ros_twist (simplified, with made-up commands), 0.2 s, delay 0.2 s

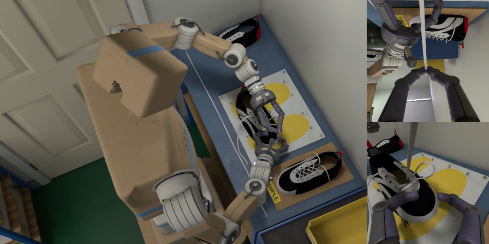R 434 -15 42, 58 68 -46, 71 -69 -13, 34, tips 0 -26 130, 0 25 131. L 427 -50 184, 7 -95 -30, 100 7 0, 0, tips 0 3 147, 0 -8 148. Base. Camera 51 -580 1660, 5 43 -90, 92 -37 -12

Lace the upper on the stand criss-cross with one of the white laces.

right_twist: {linear: {x: 0.000, y: 0.001, z: -0.003}, angular: {x: 0.00, y: 0.00, z: 0.00}}
right_gripper: {position: 0.034}
right_thumb: {thumb_x: 0.000, thumb_y: 0.000, thumb_z: 0.000}
right_index: {index_x: 0.000, index_y: 0.000, index_z: 0.000}
left_twist: {linear: {x: 0.004, y: -0.082, z: 0.089}, angular: {x: 0.00, y: 0.00, z: 0.00}}
left_gripper: {position: 0.000}
left_thumb: {thumb_x: 0.000, thumb_y: 0.000, thumb_z: 0.000}
left_index: {index_x: 0.000, index_y: 0.000, index_z: 0.000}
cmd_vel: {linear: {x: 0.000, y: 0.000}, angular: {z: 0.00}}
